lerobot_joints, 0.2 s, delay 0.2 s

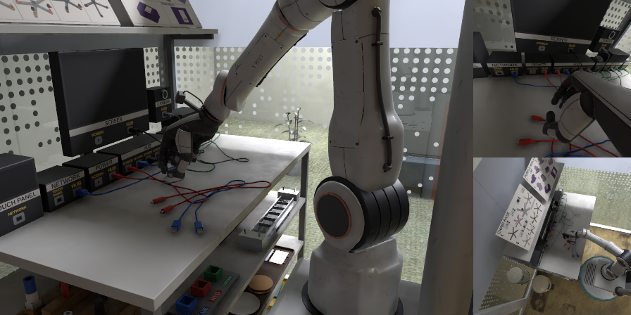R joints 34 1 125 45 28 -43, 568 -193 62, 21 33 -92, 84 -54 -1, 8, tips 24 45 155, 25 88 157, 9 61 105, -14 57 94, -30 56 85. Torso joints 442. Base. Camera -1 608 415, 40 -87 -30, -91 -42 -1
{"j1.pos": 33.8, "j2.pos": 0.9, "j3.pos": 125.2, "j4.pos": 45.2, "j5.pos": 27.8, "j6.pos": -43.0, "grip.pos": 6, "thumb_x.pos": 24.2, "thumb_y.pos": 45.2, "thumb_z.pos": 154.8, "index_x.pos": 24.8, "index_y.pos": 88.4, "index_z.pos": 156.7, "middle_x.pos": 9.2, "middle_y.pos": 61.5, "middle_z.pos": 104.9, "ring_x.pos": -13.8, "ring_y.pos": 57.1, "ring_z.pos": 93.8, "little_x.pos": -30.4, "little_y.pos": 55.8, "little_z.pos": 84.6, "t1.pos": 442.0, "forward.pos": 0.0, "left.pos": 0.0, "turn_left.pos": 0.0}

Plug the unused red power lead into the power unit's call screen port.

{"j1.pos": 39.7, "j2.pos": 9.1, "j3.pos": 122.0, "j4.pos": 55.1, "j5.pos": 44.7, "j6.pos": -72.7, "grip.pos": 6, "thumb_x.pos": 24.1, "thumb_y.pos": 44.8, "thumb_z.pos": 154.7, "index_x.pos": 24.7, "index_y.pos": 88.0, "index_z.pos": 156.6, "middle_x.pos": 9.2, "middle_y.pos": 61.5, "middle_z.pos": 105.0, "ring_x.pos": -13.9, "ring_y.pos": 57.1, "ring_z.pos": 93.9, "little_x.pos": -30.2, "little_y.pos": 55.8, "little_z.pos": 84.7, "t1.pos": 442.0, "forward.pos": 0.0, "left.pos": -0.2, "turn_left.pos": 0.0}
